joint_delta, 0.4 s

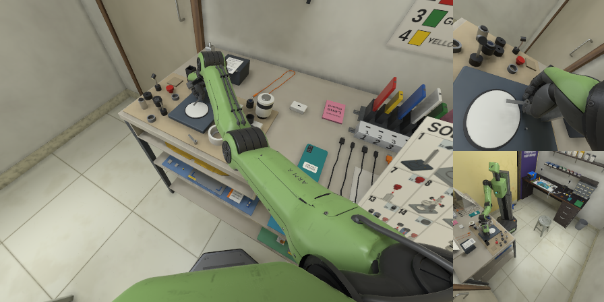R joints 59 -16 47 -67 -20, 741 37 46, 9 -5 -99, 87 49 6, 8, tips 14 34 124, 23 58 125, 6 57 125, -10 43 56. Torso joints 620. Base. Camera 122 -8 524, 57 -6 -82, -11 -99 0

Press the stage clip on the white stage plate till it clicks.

R500500500500500504t500498500i500503500m500504500r500499505 B500500500
